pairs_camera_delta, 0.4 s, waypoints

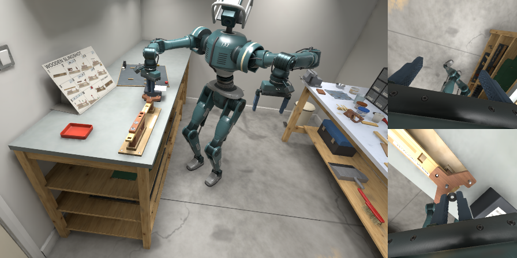R -251 -228 1199, -10 81 58, -82 -40 42, 18. L 325 -88 903, -9 80 59, -99 -10 -3, 110. Base. Camera 690, 10 -81 -58

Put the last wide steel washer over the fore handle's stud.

R: position x=+1 y=+12 z=-3 rotation rx=-0.4 ry=-0.2 rz=+0.0 grip=-18 | L: position x=+0 y=+0 z=+0 | base forward=+0 left=+0 turn_left=+0.0
